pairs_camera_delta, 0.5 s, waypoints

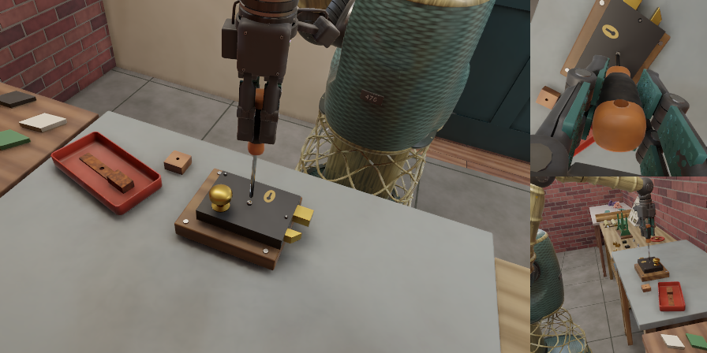R -9 -76 521, -8 71 70, -10 69 -72, 30. Camera 540, 8 -71 -70

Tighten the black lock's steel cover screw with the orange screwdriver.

position x=-1 y=-2 z=+3 rotation rx=+5.1 ry=-46.1 rz=-45.7 grip=-30
